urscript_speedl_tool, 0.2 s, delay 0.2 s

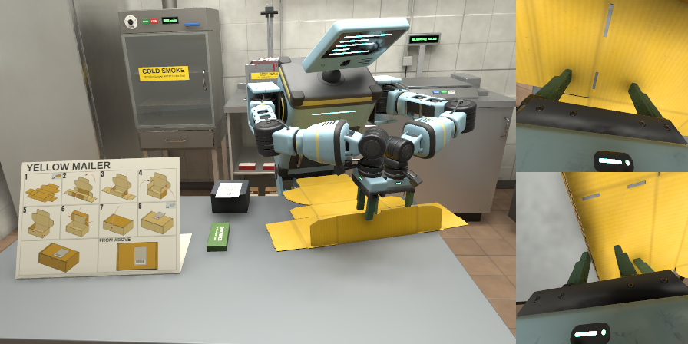R 287 503 932, -2 100 9, -19 -9 98, 44. L 407 568 1046, 0 100 -1, -98 0 -19, 104. Base. Camera 583, -1 37 93, 100 4 0

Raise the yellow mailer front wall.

speedl(in_tool([0.024, 0.077, 0.097, 0.06, 0.02, 0.00]), a=5) # right
rq_move(154) # right
speedl(in_tool([0.000, 0.000, 0.000, 0.00, 0.00, 0.00]), a=5) # left
rq_move(14) # left
set_base([0.000, 0.000, 0.00])
